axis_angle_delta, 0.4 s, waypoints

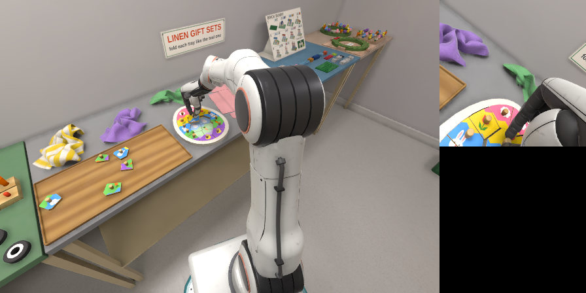R 721 32 55, 7 2 -100, 92 39 7, 0, tips 21 51 176, 23 80 178, 9 64 89, -14 61 79, -31 59 73. Base. Camera 17 132 583, 64 -21 -74, -31 -95 0

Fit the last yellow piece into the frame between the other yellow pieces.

position: 0.1 0.0 -0.5; rotation: 0.26 0.01 0.96 1.4; gripper: 0.1; thumb: 0.1 0.9 -0.3; index: 0.1 -0.8 -0.3; middle: 0.0 0.0 0.0; ring: 0.0 0.0 0.0; little: 0.1 -0.1 0.0
base: 0.0 0.0 0.0
